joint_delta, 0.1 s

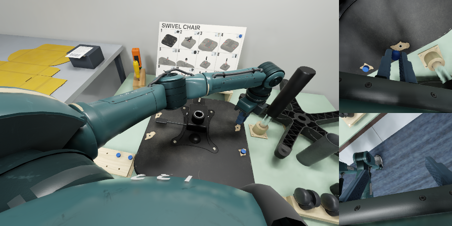R joints 86 105 -81 130 -86 93 -154, 267 -422 251, -1 0 -100, 0 -100 0, 110. L joints 72 -3 -71 48 64 -93 -67, 558 -16 142, -1 0 -100, 91 -42 -1, 16. Torso joints 260. Base. Head 32 48. Camera 97 41 586, 57 35 -74, 52 -85 0

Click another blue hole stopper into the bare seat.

R500500500500500500500500 L498470497433491532468484 B500500500
